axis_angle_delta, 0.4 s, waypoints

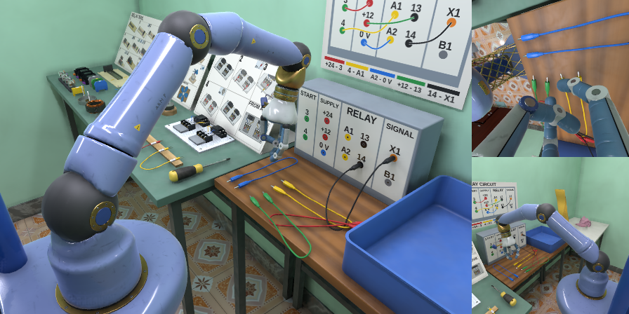R 555 88 98, -30 1 -96, 68 -70 -22, 29, tips 0 28 102, 17 10 146, -16 10 147. Base. Camera -34 -523 582, 53 68 -50, 78 -62 -2

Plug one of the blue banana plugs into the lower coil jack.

position: -1.9 2.4 -2.1; rotation: 0.38 0.24 0.89 31.5; gripper: 2.8; thumb: 0.0 0.0 0.0; index: 0.0 0.0 0.0; middle: 0.0 0.0 0.0
base: 0.0 0.0 0.0
